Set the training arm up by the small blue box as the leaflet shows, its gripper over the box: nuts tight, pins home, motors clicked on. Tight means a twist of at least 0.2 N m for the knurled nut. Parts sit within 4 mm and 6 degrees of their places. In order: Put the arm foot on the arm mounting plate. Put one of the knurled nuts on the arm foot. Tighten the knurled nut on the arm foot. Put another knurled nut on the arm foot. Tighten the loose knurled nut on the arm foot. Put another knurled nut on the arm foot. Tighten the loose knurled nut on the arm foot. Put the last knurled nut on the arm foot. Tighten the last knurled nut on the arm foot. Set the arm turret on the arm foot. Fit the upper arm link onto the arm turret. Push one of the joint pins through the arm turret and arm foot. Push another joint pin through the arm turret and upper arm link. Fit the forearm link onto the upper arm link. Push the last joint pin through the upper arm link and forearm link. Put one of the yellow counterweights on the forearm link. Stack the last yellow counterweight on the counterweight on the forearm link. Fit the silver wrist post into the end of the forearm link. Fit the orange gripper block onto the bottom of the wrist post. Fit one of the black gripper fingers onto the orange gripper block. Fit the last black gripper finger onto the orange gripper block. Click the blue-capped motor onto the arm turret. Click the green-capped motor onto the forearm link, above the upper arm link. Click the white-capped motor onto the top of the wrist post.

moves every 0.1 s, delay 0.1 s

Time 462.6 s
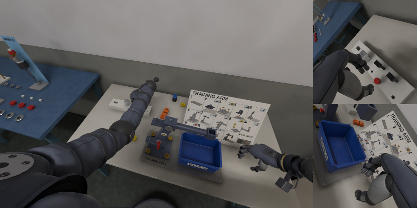C549 R597646295500600501455499590041t515518624i523575625m506575626r490540566l479539560e637560210 L468667398500600500587500450034t515478624i523429625m506429625r490459566l479461559e467608308 E519548

hold
L499500499
hold
hold
L500509500
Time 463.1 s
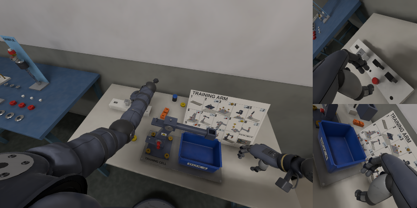C549 R597646295500600501455499589041t515518624i523575625m506575626r490540566l479539560e637560210 L468668398500600501587500451034t515478624i523429625m506429625r490459566l479461559e467608308 E519548

L500517499
L500521499
L500520501
L500517501
L500512500
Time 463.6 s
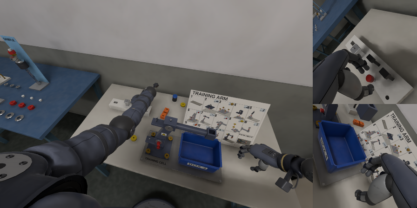C549 R597646295500600501455499589041t515518624i523575625m506575626r490540566l479539560e637560210 L468679398500600500587500451034t515478624i523429625m506429625r490459566l479461559e467604311 E519548

L500506499
hold
L500500500
Lt500495500i500503500m500504500
Li500504500m500505500
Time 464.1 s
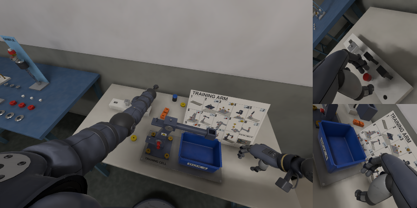C549 R597646295500600501455499589041t515518624i523575625m506575626r490540566l479539560e637560210 L468680397500600500587500451033t515477624i523429625m506430625r490459566l479461559e468603312 E519548

Lt500495500i500504500
Lt500496500i500504500m500505500
Lt500496500i500504500m500505500
Lt500496500i500504500m500505500
Lt500496500i500504500m500505500
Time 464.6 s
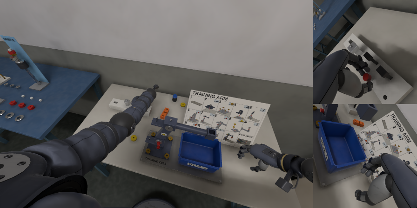C549 R597646295500600501455499589041t515518624i523575625m506575626r490540566l479539560e637560210 L468680398500600500587500451018t515470624i523436625m506438625r490459566l479461559e468603312 E519548

Lt500496500i500504500m500505500
Lt500495500i500504500m500505500
Lt500501500i500505500m500499500
Lt500497499i500501500m500502499
Lt501492498i500502499m500504498
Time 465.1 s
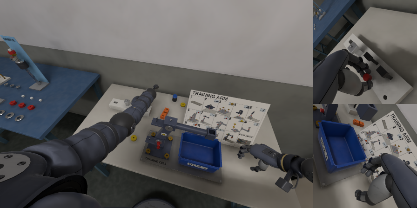C549 R597646295500600501455499589041t515518624i523575625m506575626r490540566l479539560e637560210 L468680398500600500587500451014t515470625i524440626m506440626r490459566l479461559e468603312 E519548

Lt501487497i499502499m500506498r500500497l500500497
Lt501489497i499503499l501500497
Li499504499r500500497
Li499505498r500500497l501499498
Lm499506497l500500498
hold
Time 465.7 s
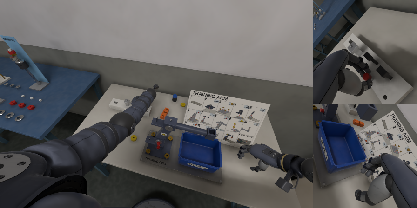C549 R597646295500600501455499589041t515518624i523575625m506575626r490540566l479539560e637560210 L468680397500600500587500451012t515467624i524440625m507441626r490459562l479460556e468603312 E519548

Lt501490497r500500497l500500498
L500498500
L499490500
L500480500t500490497m500505498r500499498l500499498
L500470500
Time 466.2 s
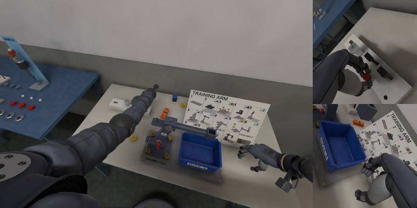C549 R597647295500600500455500589041t515518624i523575625m506575626r490540566l479539560e637560210 L468677398500600501587500451011t515467624i524440625m506441625r490460559l479460553e467606309 E519548

L500463500
L500462499t501489497r499499499l500499499
L500466499499499500500t501488497i499506499m500506498
L500474500t501487496i499506498m500507498
L500482501r500499499
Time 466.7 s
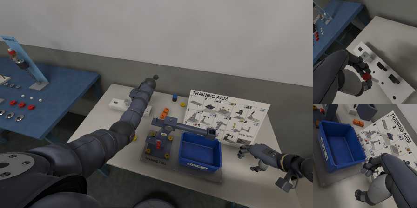C549 R597646295500600501455499589041t515518624i523575625m506575626r490540566l479539560e637560210 L468658397500600500587500451011t515467624i524440625m506441625r490458557l478458551e467609307 E519548

L500491500i499507498m500507497
Lr500499499
hold
hold
B496500500
